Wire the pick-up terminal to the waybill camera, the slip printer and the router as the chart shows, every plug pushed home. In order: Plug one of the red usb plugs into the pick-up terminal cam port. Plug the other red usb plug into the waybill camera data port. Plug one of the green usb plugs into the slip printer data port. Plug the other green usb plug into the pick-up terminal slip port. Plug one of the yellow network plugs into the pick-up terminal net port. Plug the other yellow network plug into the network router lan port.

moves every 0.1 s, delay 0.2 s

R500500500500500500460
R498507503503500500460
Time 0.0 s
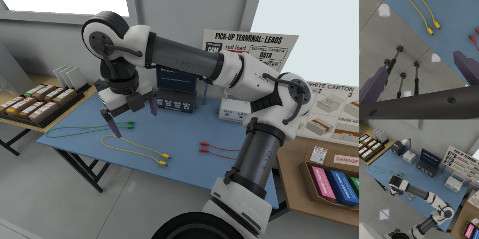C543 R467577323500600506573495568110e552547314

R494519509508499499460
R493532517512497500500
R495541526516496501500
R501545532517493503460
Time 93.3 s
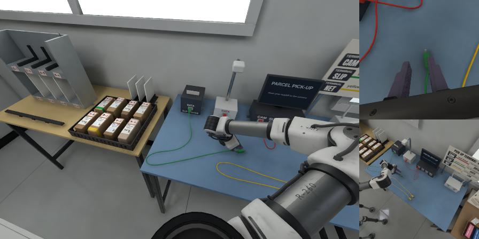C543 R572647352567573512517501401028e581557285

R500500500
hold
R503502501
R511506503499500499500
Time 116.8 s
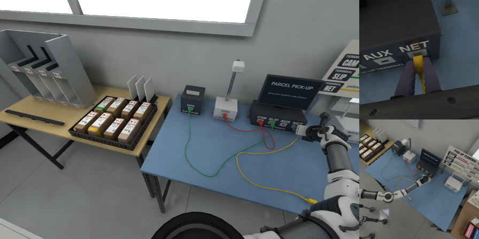C543 R656647382520565573597500474015e588597270

R502500506501501499500
R501500502
R500500498
R499500497
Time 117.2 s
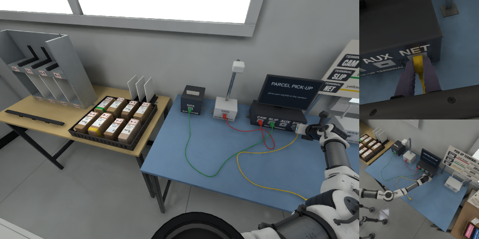C543 R656647382520565573597500474015e588597270

hold
hold
R499500498500500500513
hold
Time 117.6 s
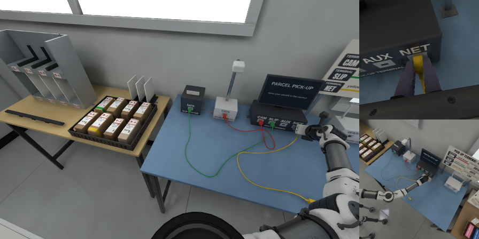C543 R656647382521564574596499473015e588597268

hold
R499500498499499501500
hold
hold
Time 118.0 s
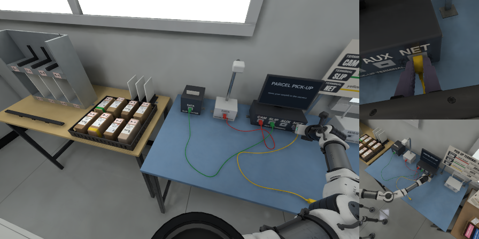C543 R656647382521564574596500473015e588597268

hold
R500499498
R500498498
R499490492500502500500
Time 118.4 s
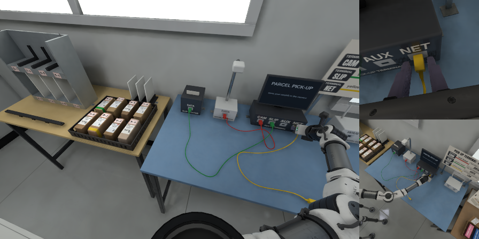C543 R656646381520565574596500474028e588597268

R496481485500504500500
R493477475500509501500
R489480468499515501500
R487486463499518502500
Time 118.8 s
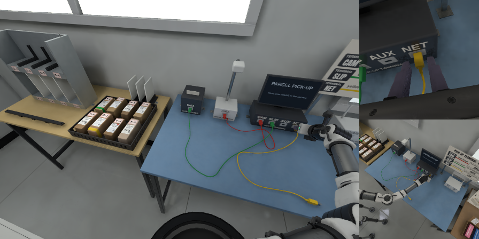C543 R654639374527565571593500464028e592591258

R486491463499518502500
R487496464499519503500
R487499466499519502500
R488501467499519502500
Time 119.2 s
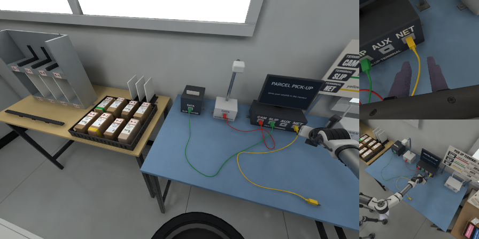C543 R649635360542566562582501443028e593576242

R489501468500519502500
R489501469500519502500
R489501469499519502500
R489502469499520501500
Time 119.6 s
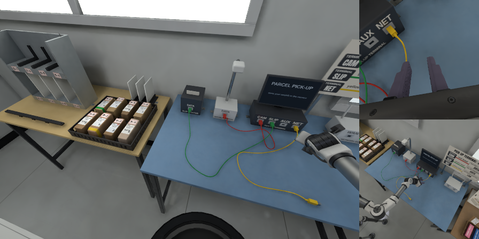C543 R644635346556568548563503423028e593576232

R489502468499520501500
R489502469499519502500e498499493
R489502468499519502500
R489502468498520502500
